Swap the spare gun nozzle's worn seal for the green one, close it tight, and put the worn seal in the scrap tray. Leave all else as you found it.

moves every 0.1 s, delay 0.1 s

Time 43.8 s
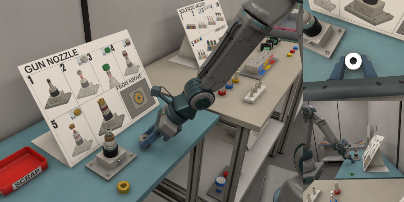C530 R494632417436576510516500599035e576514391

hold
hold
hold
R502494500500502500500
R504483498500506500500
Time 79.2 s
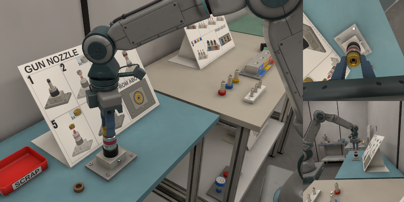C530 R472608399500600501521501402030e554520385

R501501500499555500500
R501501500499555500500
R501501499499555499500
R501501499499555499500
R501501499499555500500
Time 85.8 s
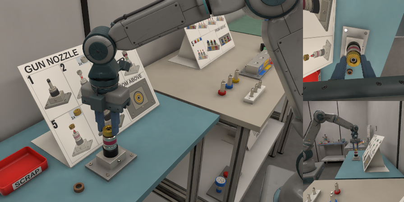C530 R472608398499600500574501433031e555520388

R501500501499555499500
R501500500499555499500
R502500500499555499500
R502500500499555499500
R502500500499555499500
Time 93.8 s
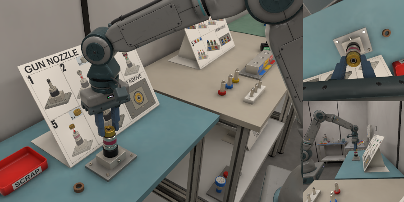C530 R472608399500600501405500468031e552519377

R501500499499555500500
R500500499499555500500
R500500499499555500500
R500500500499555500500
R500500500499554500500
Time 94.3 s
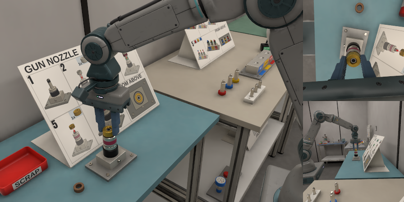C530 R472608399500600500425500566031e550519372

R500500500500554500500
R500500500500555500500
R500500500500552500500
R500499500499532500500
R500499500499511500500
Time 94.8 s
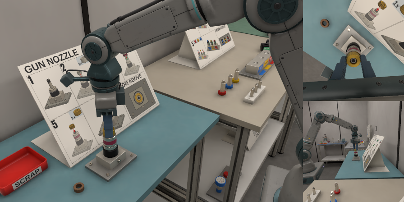C530 R472608398500600500505500600031e549519367

hold
hold
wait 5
R500498500500500500514
R500498500500500500509
hold
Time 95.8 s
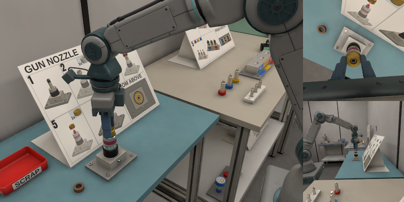C530 R472608399500600500506500600043e549519367

R500500500
R500501500500487500500
R500501500500465500500
R500500501500450500500
R500500500500446500500
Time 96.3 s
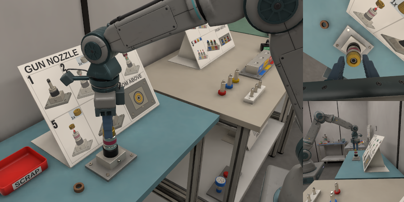C530 R472608399500600500462500593040e550519370

R500500500500445500500e503499512
R500500500501445500500
R500500500501445500500
R500500499500445500500
R501499500500446500500
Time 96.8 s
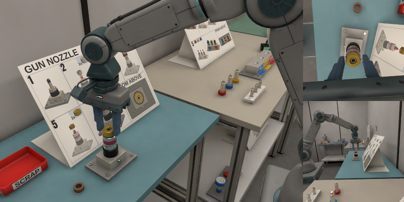C530 R472608398500600500401500514040e551519375

R501500501500446500500
R500500500500445500500
R500500500500445500500
R500500500500445500500
R500500500500445500500
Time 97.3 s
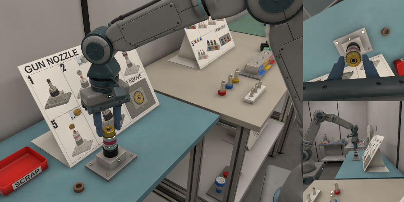C530 R472608399500600500430500429040e553519380

R500500500500445500500
R500500500500445500500
R500500500500445501500e503502513
R500500500501445501500
R501500500501446500500
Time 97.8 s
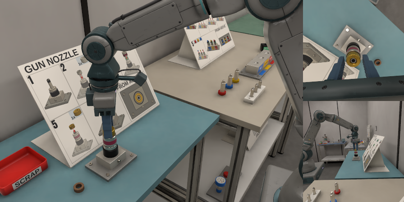C530 R472608399500600500537500407040e554520386

R500500499500446500500
R500500500500445500500
R500500501500445500500
R500500500500445500500
R500500500500445501500
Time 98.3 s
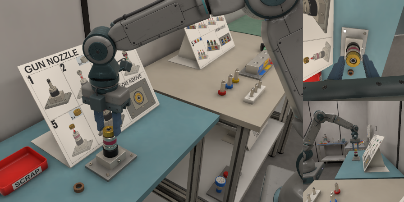C530 R472608399500600500597500474040e555522392

R501500500500445501500e503506517
R500500500500445501500
R500500501500458500500
R500500500500480500500
hold
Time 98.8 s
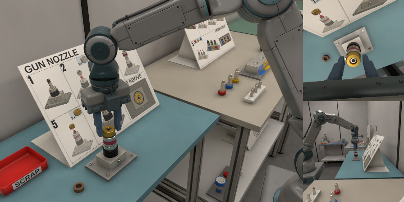C530 R472608399500600500580500560040e556524399

hold
R500500500500501500460
hold
hold
hold
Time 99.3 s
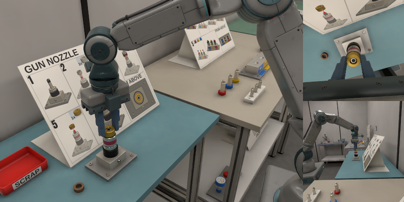C530 R472608399500600500580500560030e556524399

R500500500500512500500
R500500500500534500500
R500500500500550500500
R500500500500555499500
R500500500500555499500
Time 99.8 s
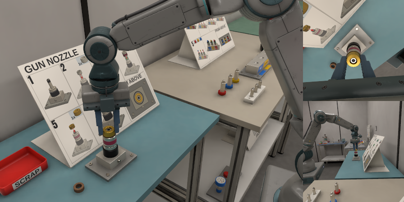C530 R472608399500600500600500499030e555522393

R500500500500555499500
R501500500500555499500
R501500500500555499500
R501500500499554499500
R501500500499554500500
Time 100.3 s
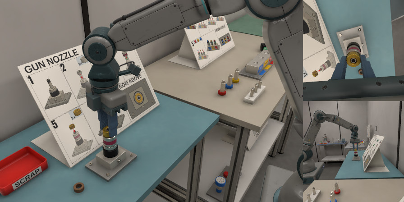C530 R472608399500600501550501413030e554520386

R501500500499555500500
R501500500499555499500
R501500500499555499500
R501500500499555500500
R501500500499555500500
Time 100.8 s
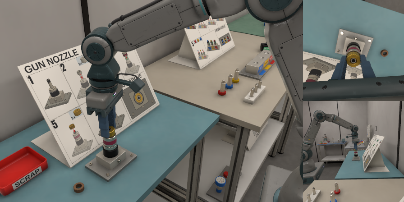C530 R472608399500600501442501419030e553519380

R501500500499555500500
R501500500499555500500
R500500500499555500500e499500495
R500500500499555500500
R500500500499555500500
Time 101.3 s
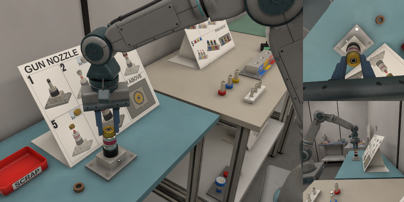C530 R472608399500600500400500510030e551519376

R500500500499555500500
R500500500500555500500
R500499500500555500500
R500499500499555500500
R500499500499554500500
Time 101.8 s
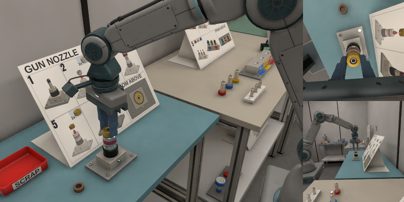C530 R472608399500600500458500591030e550519370

R500499500499555500500
R500499500499543500500
R500499500499520500500
hold
hold
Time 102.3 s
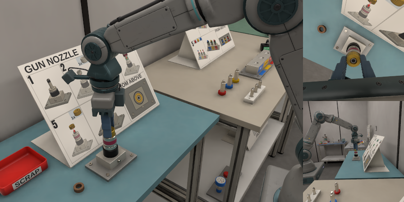C530 R472608398500600500506500600030e549519367

R500499500500500500514
R500499500500500500510
hold
hold
R500501500499497500500
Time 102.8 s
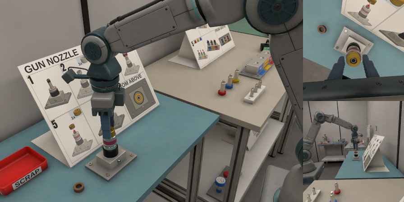C530 R472608399500600500506500600040e549519367

R500501500500478500500
R500500500500458500500
R500499500500450500500
R500500500500448500500
R500500500501448500500
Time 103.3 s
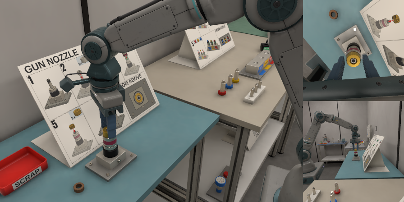C530 R472608398500600500431500573040e550519371

R500500500501448500500
R501500500500448500500
R500500500500448500500
R500500500500448500500
R500500500500448500500e503500512
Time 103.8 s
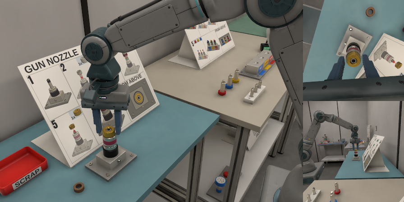C530 R472608398500600500400500492040e551519375

R500500501500448500500
R500500501500448500500
R500500499500448500500
R500500500500448500500
R501500500500448500500
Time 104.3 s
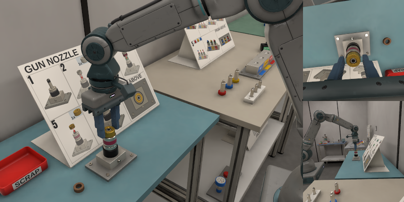C530 R472608399500600500461500408040e553519381

R500500500500449500500
R500500500500449501500
R500500500500448501500
R501500500501448500500
R500500500501448500500
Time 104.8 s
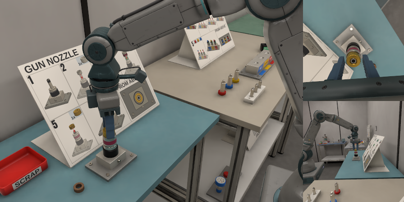C530 R472608399500600500546500411040e554520386

R500500500500448500500
R500500500500448500500
R500500500500448500500e503504515
R500500500500448500500
R500500501500448501500
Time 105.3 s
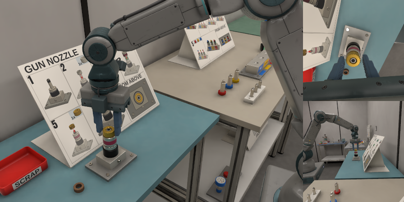C530 R472608399500600500600500490040e555522393

R500500500500452501500
R500499500500470500500
R500500500
R500500500500499500500
R501500500500500500460
